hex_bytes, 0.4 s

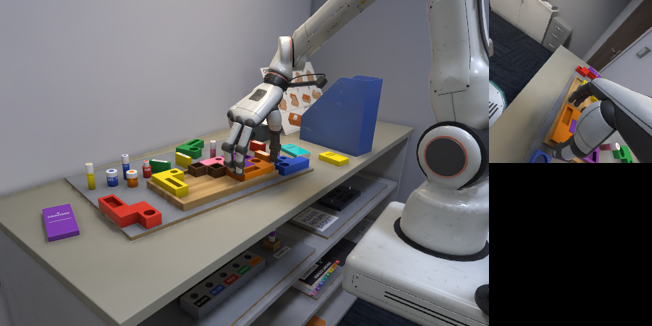R 40 343 896, 0 100 1, -73 1 -68, 112, tips 21 0 177, 33 134 178, 9 133 178, -13 57 83, -32 57 76. Base. Camera 1158, 1 36 93, 100 -3 0

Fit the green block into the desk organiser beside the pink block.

8008077D38008008002C18008008008008008008008008007FF80483680E7FB831800800800
